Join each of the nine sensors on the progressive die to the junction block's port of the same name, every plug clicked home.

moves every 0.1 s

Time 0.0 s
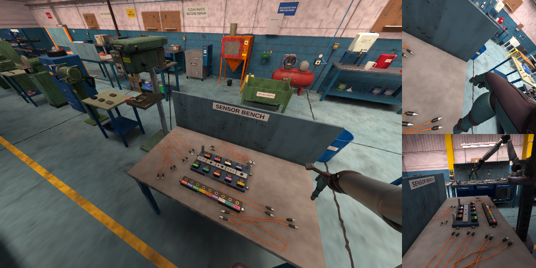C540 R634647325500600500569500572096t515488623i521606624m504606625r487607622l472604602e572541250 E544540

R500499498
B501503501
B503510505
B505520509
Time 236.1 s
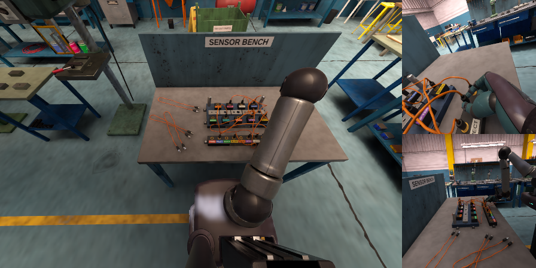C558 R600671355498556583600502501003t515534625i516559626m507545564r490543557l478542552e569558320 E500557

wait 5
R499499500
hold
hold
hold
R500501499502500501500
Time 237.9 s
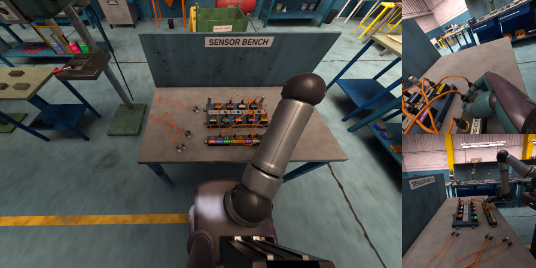C558 R600674355496550586600505502003t515534625i516559626m507545564r490543557l478542552e573563323 E500557

R500504498500500497500
R499504498500500496500t501509497
R499504498500500495500t500511496i501491497
Rt500512496i502490497m500500499r500500499l501500499
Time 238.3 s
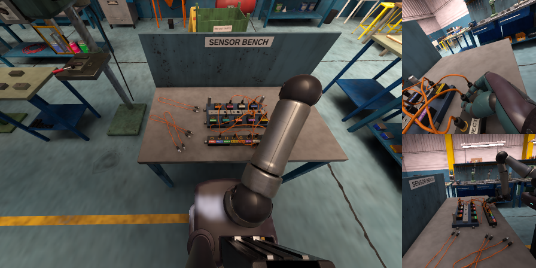C558 R600674355498550587600501501002t517535624i516559626m507545564r490543557l478542552e573565325 E500557

Rt499513495i502488496
Rt499515495i502486496
Rt499516495i502485495
hold
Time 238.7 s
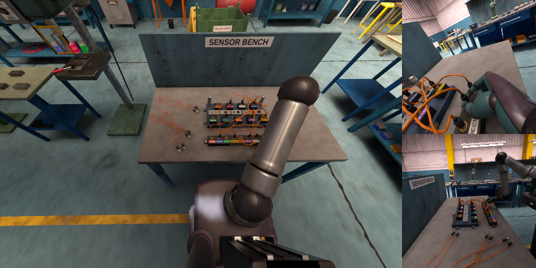C558 R600675355499550587600500502002t518535624i516559626m507545563r490543556l478542551e573566326 E500557

hold
R500502500496500500500t500523490i504478490
R500501501492500500500t500527488i505474488
R500501501489500500500t500528487i505473487
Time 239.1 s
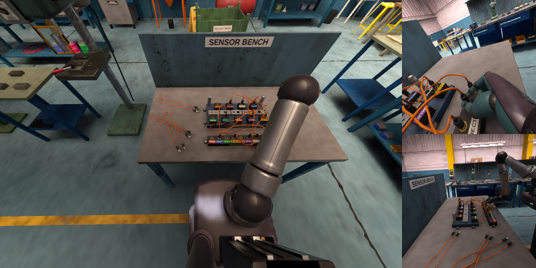C558 R600675355499551586600500502001t518535624i516558625m507545563r490543556l478542551e571565325 E500557

R499501500488500500500
R498503500491500498500
R498504499495501495500
R497506498498500494500
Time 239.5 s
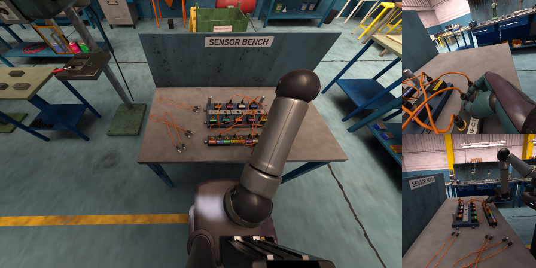C558 R600675356500561580600498502001t518536624i517559626m507545563r490543556l478542551e567561324 E500557

R497507498499500493500
R498508498499500494500
R498509499499500494500
Rt497526488i504472487
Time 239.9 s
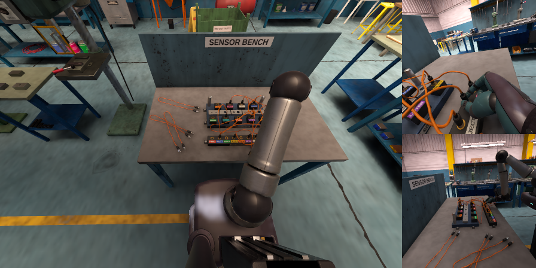C558 R600676356505560580600490501000t519537624i517559626m507545563r490543556l478542551e566565327 E500557

Rt499526488i504471486
hold
hold
R499508498498500499500
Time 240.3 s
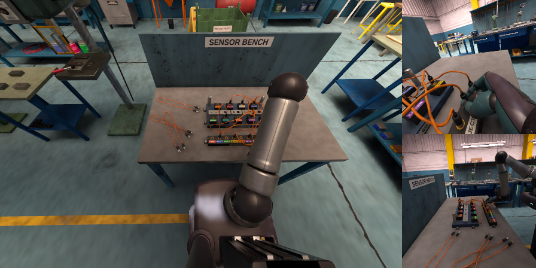C558 R600676356507560580599487501000t520537624i517559626m507545563r490543556l478542551e565566328 E500557

R499509497498500498500
R499509497498500498500
hold
hold
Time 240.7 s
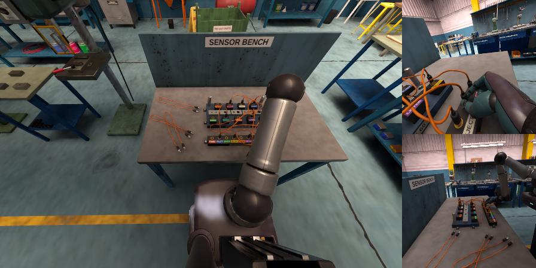C558 R600677355508560579599485501000t521537623i517559626m507545563r490543556l478542551e565568330 E500557

R499505499
hold
hold
R500503499499500506500
R501500499499500512500
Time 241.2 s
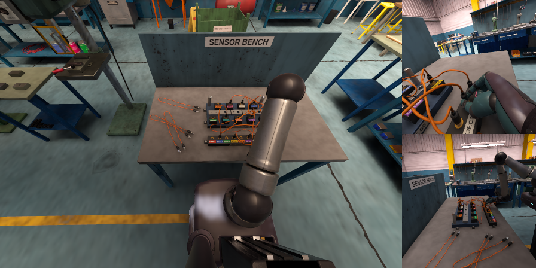C558 R600677355507560579599487501000t521537624i517559626m507545563r490543556l478542551e565567329 E500557

R501498499499500515500
R501498499499500514500
R501498499499500509500
hold
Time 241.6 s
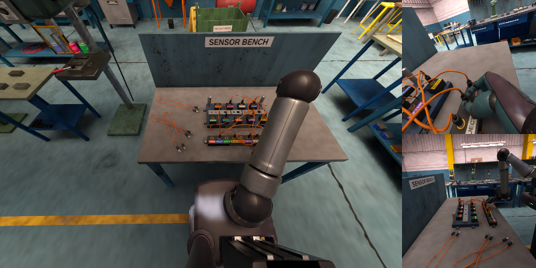C558 R600676355499561579600501501001t518536624i516559626m507545563r490543556l478542551e568561323 E500557

Rt501524490i504475489
Rt501516495i502483494r500501499
Rt501512496i502486495
Rt501515495i502485495
Rt500508498i501492498
Rt500501500i500499500r500499500
Rt500498500i500502500
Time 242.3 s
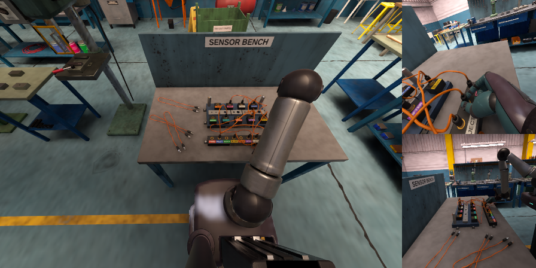C558 R600676355498561579600502501003t517534625i515560626m507545563r490543556l478542551e568560322 E500557

Rt500496499i500504499
Rt499494499i499505499m500500502r500499502l500499501
Ri499505500m500497504r500497503l501497503
R500499499t498497500i499502500m500499507r500498506l500498505
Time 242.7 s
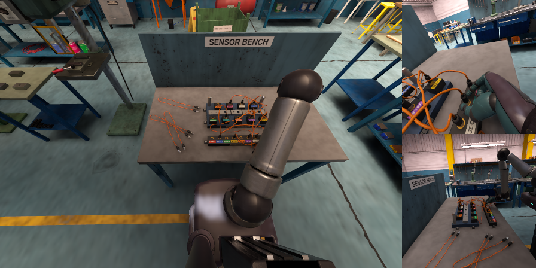C558 R600676355498562579600502501011t517529624i515566625m507543566r490541558l479540553e568560322 E500557

Rm500500504r500499504
R500495495i500499500m500500503r500500503l500500502
R499487489t499501500m500500502r500500502l501500502
R498473484497499498500r500500502
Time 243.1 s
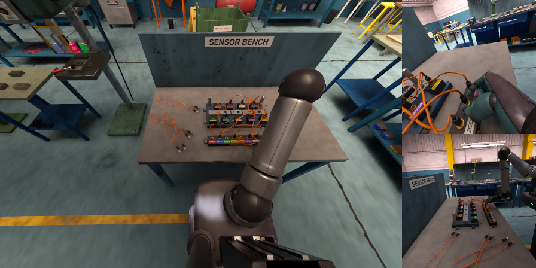C558 R600675354498562579600502501011t515528624i515566626m507543570r490540562l478539556e568559321 E500557

R495459483493498496500m500500502r500500502
R490446487488497492500m499500502r500500502l500500502
R485438492484496489500m499500502r500500502
R477439496482496488500m500500502r500500502l500500502
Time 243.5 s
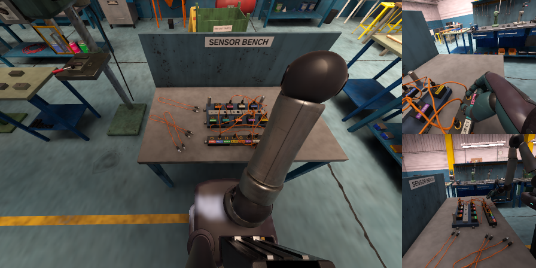C558 R597657349502572569600492505010t515529624i515565626m506543572r490540565l478539559e556541305 E500557

R469447499483497489500m500500502
R462457501485497490500m500501502
R454469502485497491500
R448479502485498491500
